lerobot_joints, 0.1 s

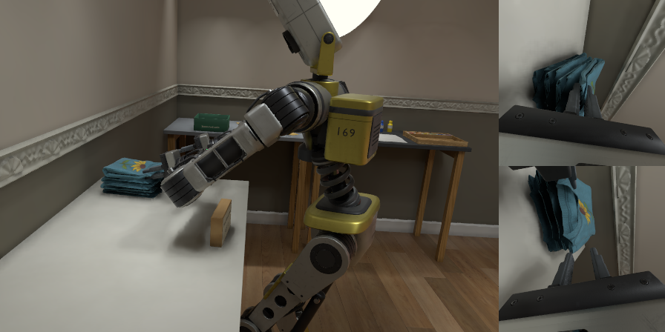R joints 61 43 -90 109 -12 -39 -4, 544 -62 883, 83 45 -32, 28 15 95, 32. L joints 46 23 -77 99 -22 -82 -2, 556 91 857, 93 18 -31, 31 6 95, 9. Torso joints 378. Base. Camera -293 1095 1255, 42 -87 -27, -89 -45 6
{"right_j1.pos": 60.5, "right_j2.pos": 42.9, "right_j3.pos": -90.0, "right_j4.pos": 108.5, "right_j5.pos": -12.4, "right_j6.pos": -39.1, "right_j7.pos": -4.1, "right_grip.pos": 29, "left_j1.pos": 45.6, "left_j2.pos": 23.3, "left_j3.pos": -77.1, "left_j4.pos": 99.0, "left_j5.pos": -22.3, "left_j6.pos": -82.1, "left_j7.pos": -2.1, "left_grip.pos": 8, "t1.pos": 377.8, "forward.pos": 0.0, "left.pos": 0.0, "turn_left.pos": 0.0}

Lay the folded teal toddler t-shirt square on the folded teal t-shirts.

{"right_j1.pos": 60.5, "right_j2.pos": 42.9, "right_j3.pos": -90.0, "right_j4.pos": 108.5, "right_j5.pos": -12.4, "right_j6.pos": -39.1, "right_j7.pos": -4.1, "right_grip.pos": 29, "left_j1.pos": 45.6, "left_j2.pos": 22.9, "left_j3.pos": -76.9, "left_j4.pos": 98.8, "left_j5.pos": -22.3, "left_j6.pos": -82.7, "left_j7.pos": -2.2, "left_grip.pos": 22, "t1.pos": 377.8, "forward.pos": -0.1, "left.pos": 0.0, "turn_left.pos": 0.0}
